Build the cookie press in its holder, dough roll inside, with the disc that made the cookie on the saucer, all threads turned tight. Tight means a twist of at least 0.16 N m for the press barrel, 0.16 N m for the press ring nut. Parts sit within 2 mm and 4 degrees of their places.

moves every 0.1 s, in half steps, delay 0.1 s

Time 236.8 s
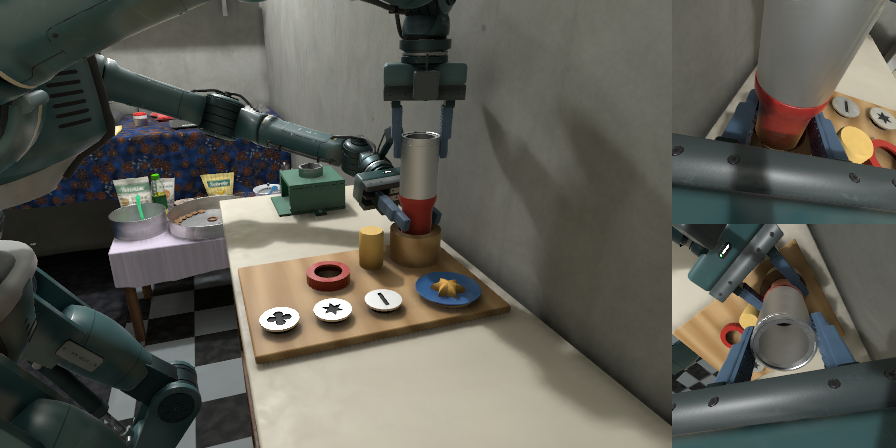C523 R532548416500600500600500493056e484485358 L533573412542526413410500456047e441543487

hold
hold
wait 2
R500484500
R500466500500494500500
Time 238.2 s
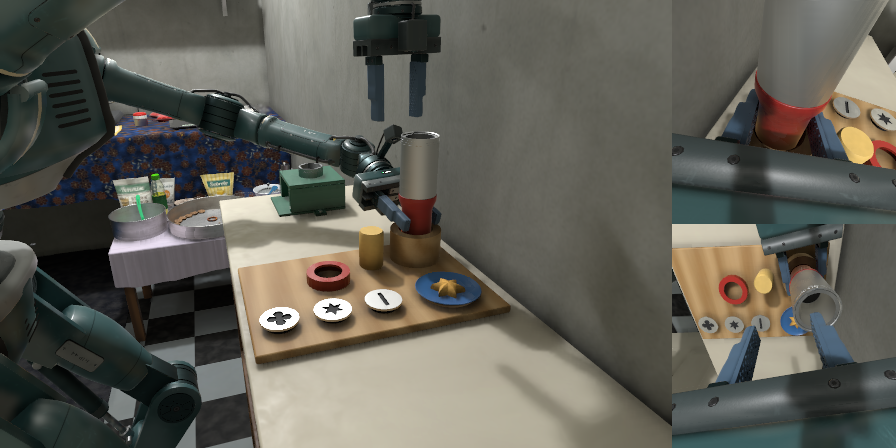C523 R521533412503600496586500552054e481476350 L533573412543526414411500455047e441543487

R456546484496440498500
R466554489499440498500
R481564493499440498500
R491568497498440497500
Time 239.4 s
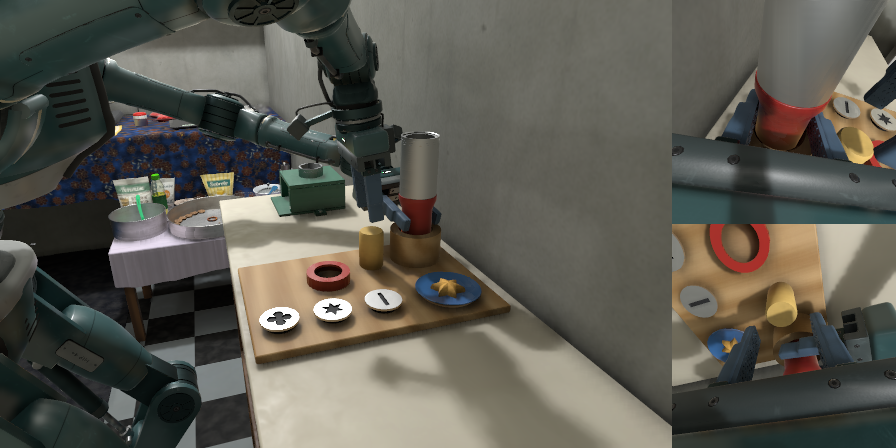C523 R513568410513599504471500596054e487491339 L533573412543526414411500455047e441543487

R501500502500498500500
hold
hold
R499514498
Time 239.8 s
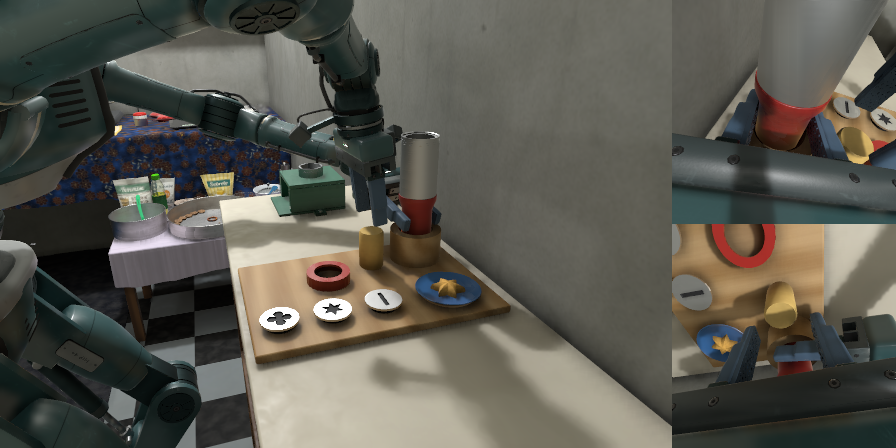C523 R513569410513599505465500594054e487492339 L533573412543526414411500455047e441543487

R497528495
R498534494
R501530497
R501520502
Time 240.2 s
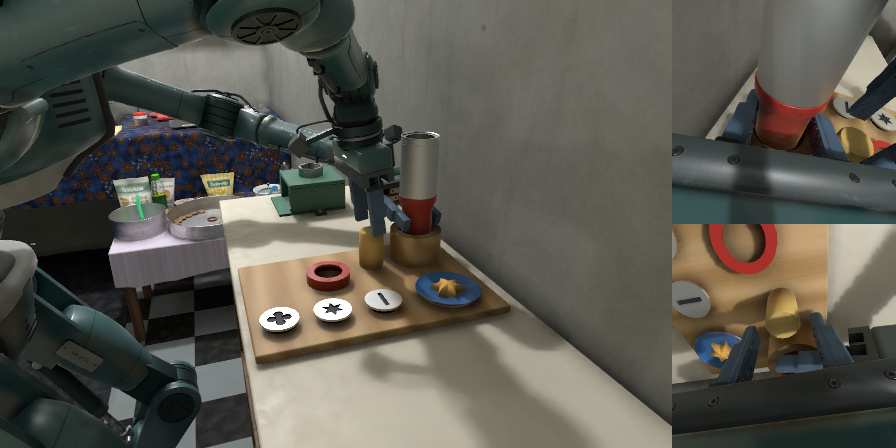C523 R513574410513599505465500594054e487494339 L533573412543526414411500455047e441543487

R500510500
hold
hold
R501500502500500500478
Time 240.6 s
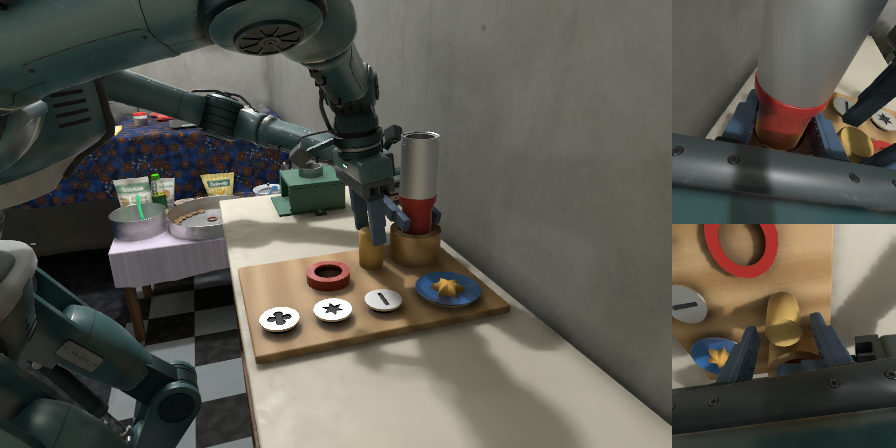C523 R513576409513599505465500594054e488495339 L533573412543526414411500455047e441543487

hold
hold
hold
hold
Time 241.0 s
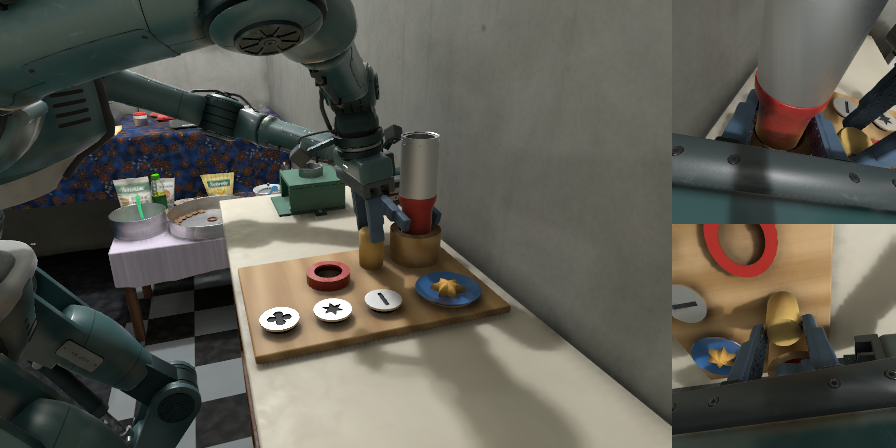C523 R513576410513599505465500594037e488495339 L533573412543526414411500455047e441543487

hold
hold
R500500500500500500496
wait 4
R500474500500506500500
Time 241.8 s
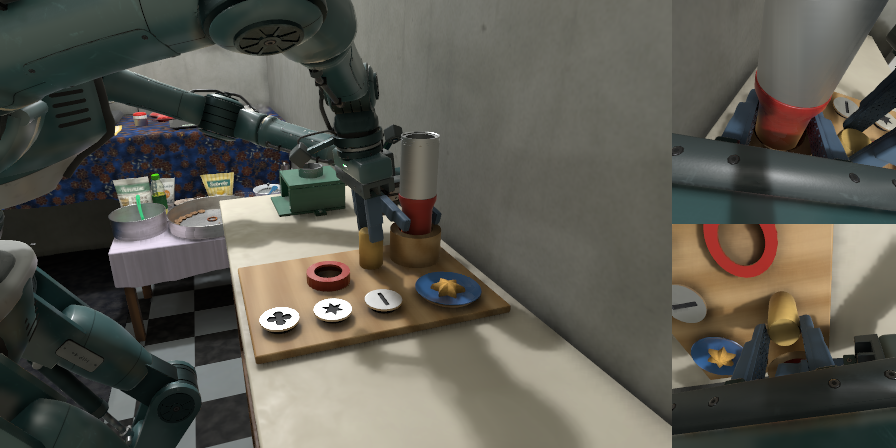C523 R513576410513599505465500594033e488495339 L533573412543526414411500455047e441543487

R500444500500514500500
R500416500500516500500e487454494
R501402497500516500500e483448492
R502392499500516500500e481448493
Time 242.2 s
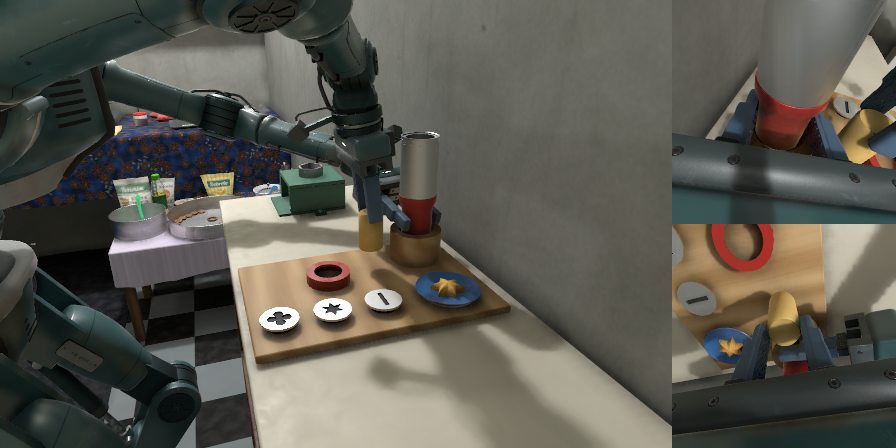C523 R513566410513599504472500596033e486490338 L533573412543526414411500455047e441543487

R503392501500516500500
R506392501500516500500
R508394502500516500500
R516394506500516500500
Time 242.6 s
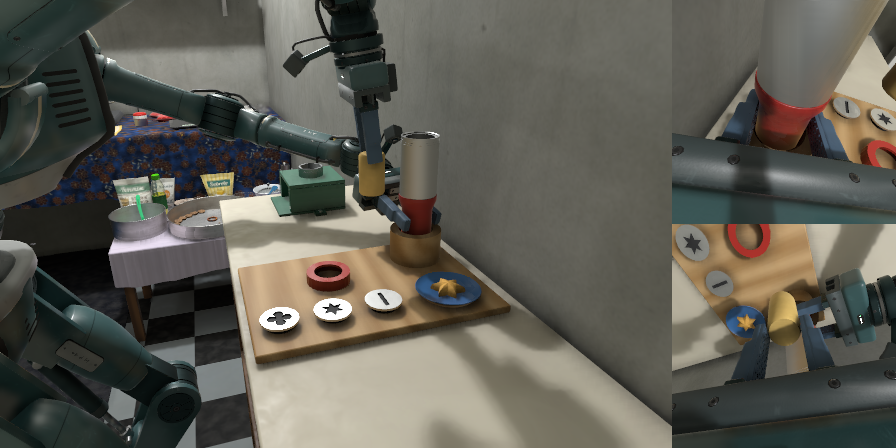C523 R514543409514599503484499599033e482480337 L533573412543526414411500455047e441543487

R528402513498516501500
R553426522498516501500e490478557
R574454532500516500500
R572492529499516498500
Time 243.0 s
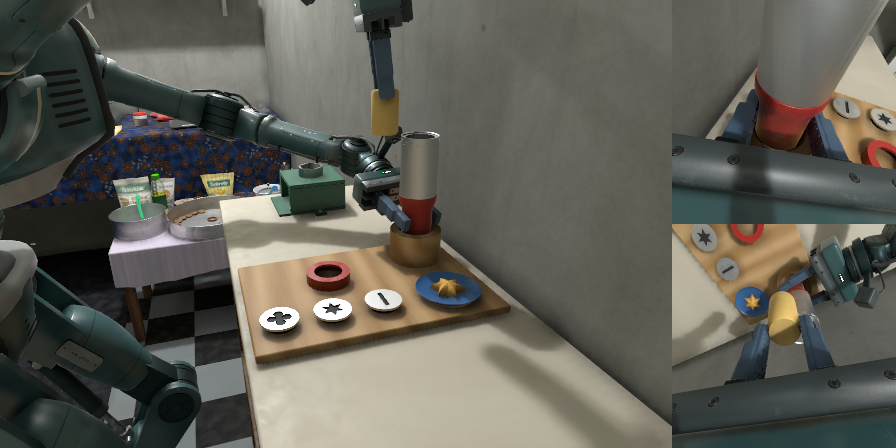C523 R520523412513599501496500600033e480474344 L533573412543526414411500455047e441543487

R556518523499516498500
R532520512
R512510504502504499500
hold
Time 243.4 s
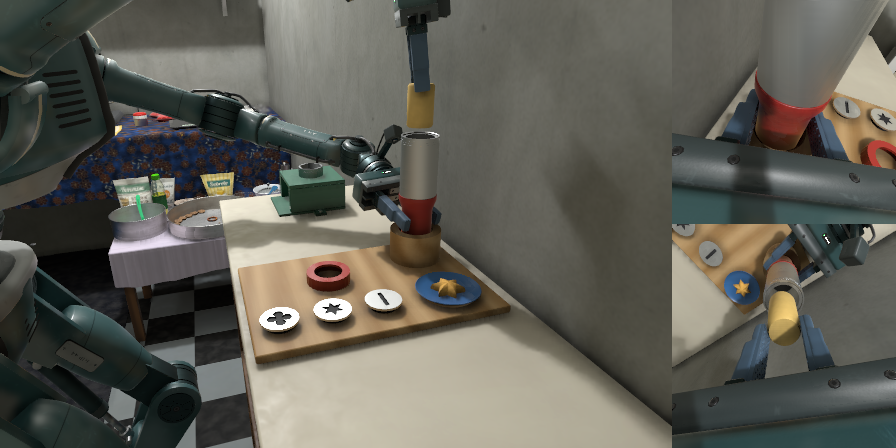C523 R531524416513599499506500600033e481477356 L533573412543526414411500455047e441543487

hold
R501508502
R503518501
R502534499
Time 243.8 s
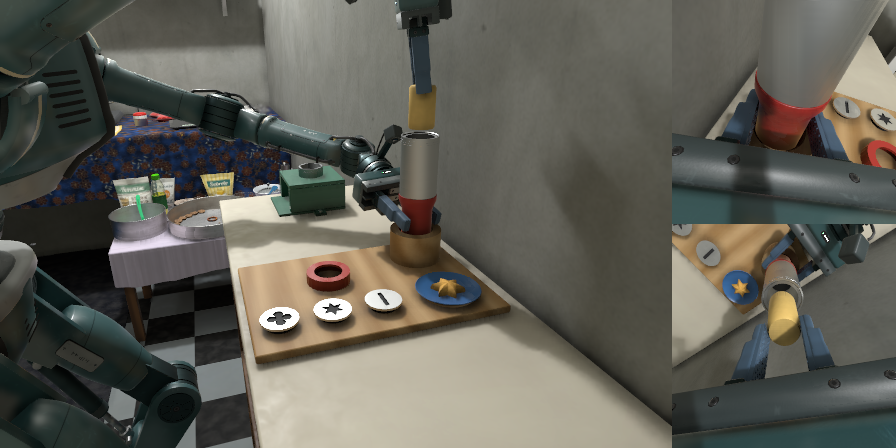C523 R532524416514599500506500600033e481477355 L533573412543526414411500455047e441543487

R500546500
R500554500
R500552500
R500538500
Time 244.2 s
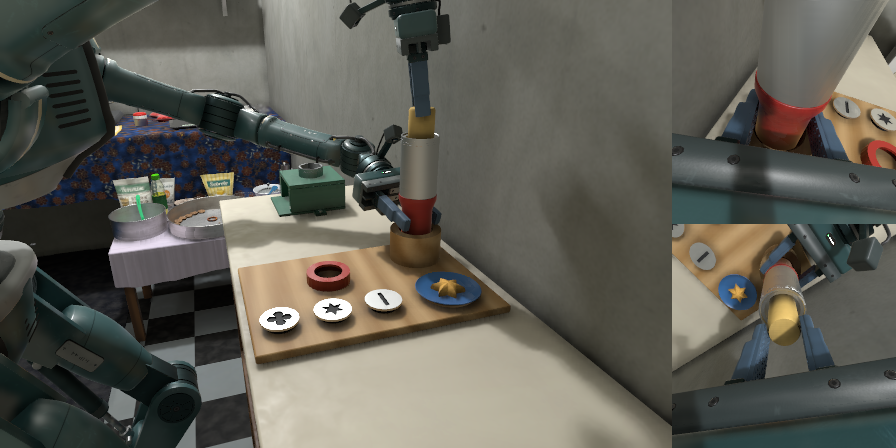C523 R532533416514599500506500600033e483481354 L533573412543526414411500455047e441543487

R500522500
R500508500
hold
hold
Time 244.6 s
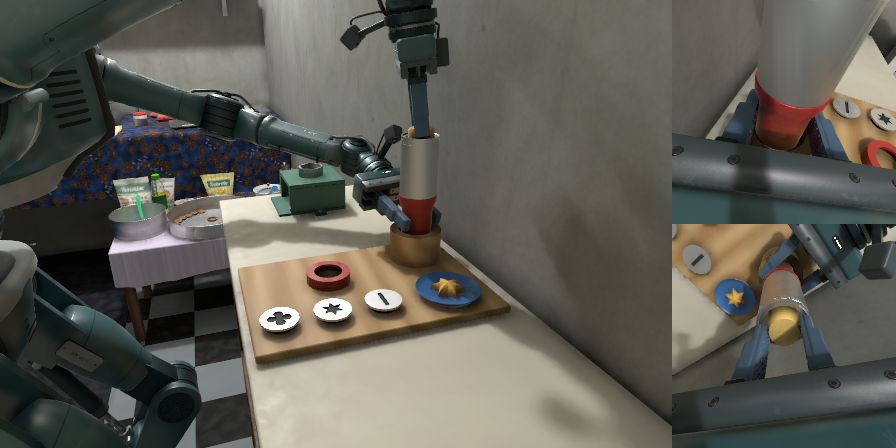C523 R532539416514599499506500600033e484483353 L533573412543526414411500455047e441543487

R501500502500500500515
hold
hold
hold
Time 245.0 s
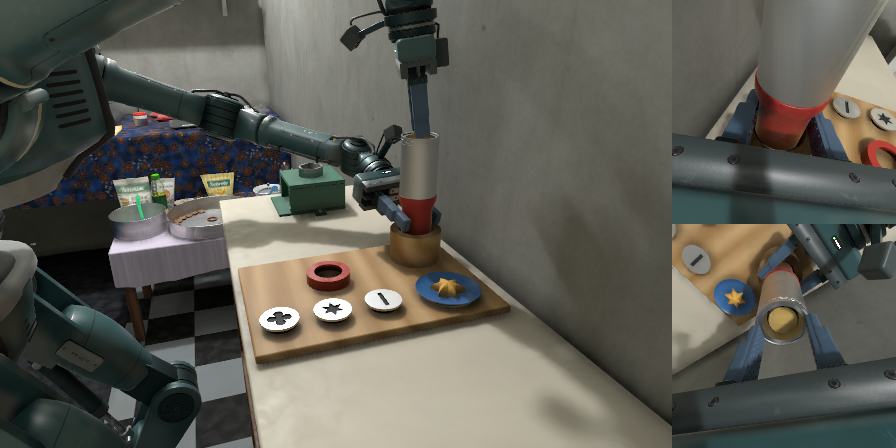C523 R532539416514599499506500600048e484483353 L533573412543526414411500455047e441543487

hold
hold
R494478492499496503518
R485460481499490503500
R467474457501488504500e492474445
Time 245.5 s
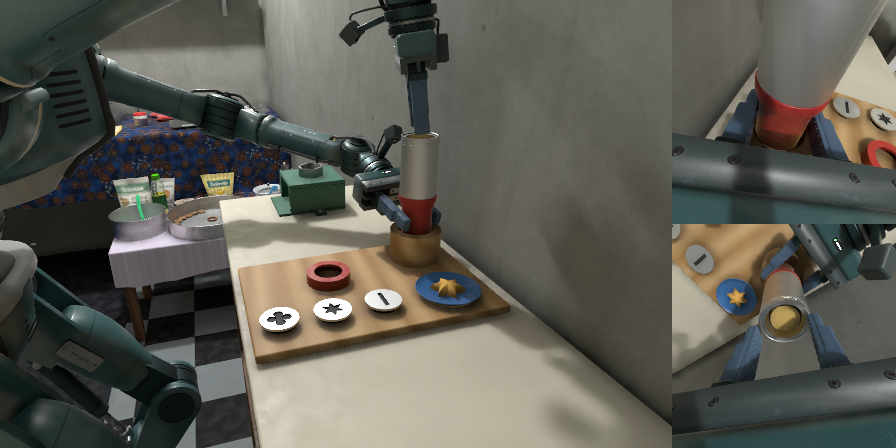C523 R531536415513599500504500600054e484482353 L533573412543526414411500455047e441543487

R450508435499488506500
R445534424499488506500
R444550427499488506500
R446562430499488506500
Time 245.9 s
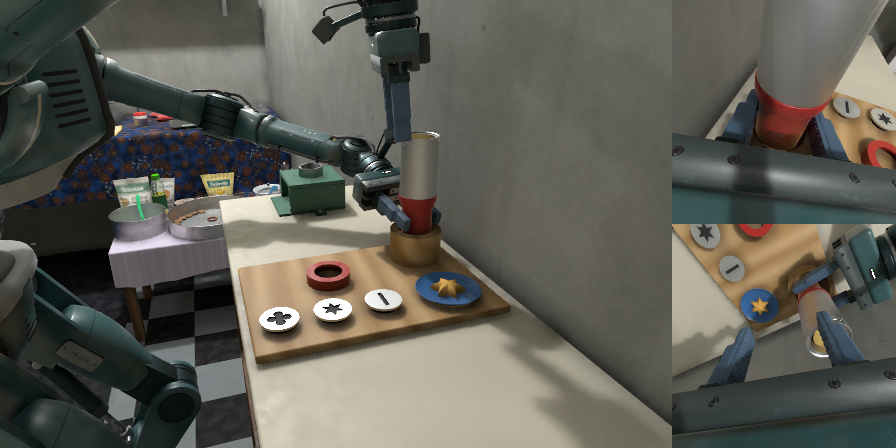C523 R521538403510599500495500600066e482479338 L533573412543526414411500455047e441543487

R448568433499488506500
R452572438499488506500
R454576442499488506500e489526440
R456578445499488506500
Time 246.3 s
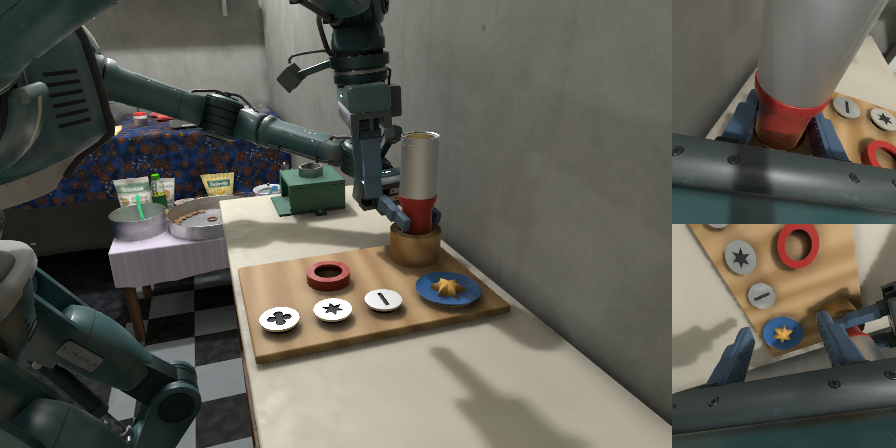C523 R510553389507600501486500599066e480485321 L533573412543526414411500455047e441543487

R458580448499488506500
R463586452499490506500
R468588459499490506500
R477578472499488506500e502530489
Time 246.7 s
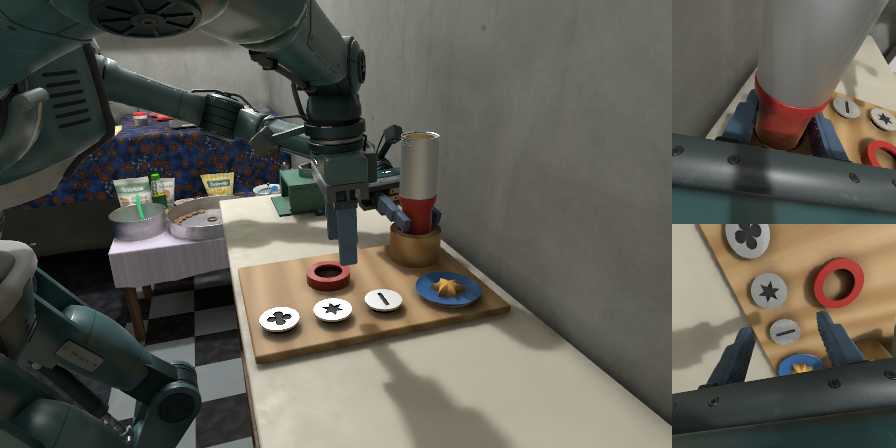C523 R501571379503600501478500598066e478492311 L533573412543526414411500455047e441543487

R487562484499488506500
R496536493
hold
R500500500
